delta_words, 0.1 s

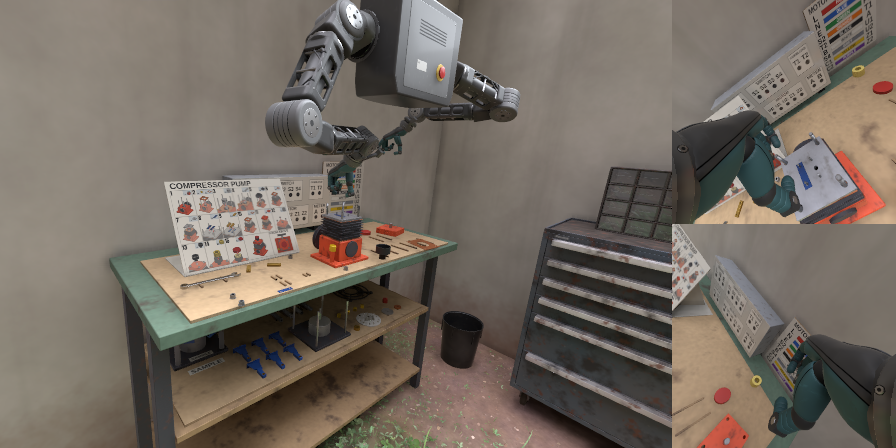R 252 42 1570, -1 100 0, -94 0 35, 25, tips 16 19 106, 16 75 107, 6 43 74, -10 40 66. L 29 185 1146, 1 100 0, 69 -1 -73, 30, tips 16 -16 107, 16 -78 108, 6 -44 74, -10 -40 66. Base. Camera 425, 2 24 97, 100 -6 0

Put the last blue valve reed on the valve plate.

R right 0 open 1t500500500i500500500r500500500 L up 3 open 1t500500501i500500500m500500500r500500501 B500500500
